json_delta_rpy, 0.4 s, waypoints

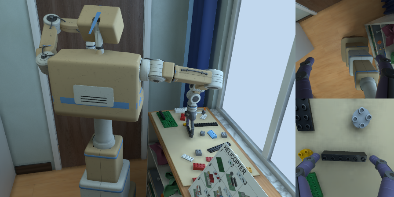R 230 -487 901, 0 0 -100, -98 -21 0, 106, tips 0 -62 146, 0 61 147. L 374 166 1181, 0 0 -100, 0 -100 0, 126, tips 0 75 146, 0 -74 147. Base. Camera -1206 -382 1857, 88 10 -46, 13 -99 3

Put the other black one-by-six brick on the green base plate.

{"right": {"position": {"x": -0.3, "y": -0.6, "z": -2.3}, "rotation": {"roll": 0.0, "pitch": -0.3, "yaw": -0.2}, "grip": 0.77, "thumb": {"thumb_x": 0.0, "thumb_y": 6.0, "thumb_z": 0.0}, "index": {"index_x": 0.0, "index_y": -5.0, "index_z": 0.0}}, "left": {"position": {"x": -0.1, "y": 0.2, "z": 0.1}}}
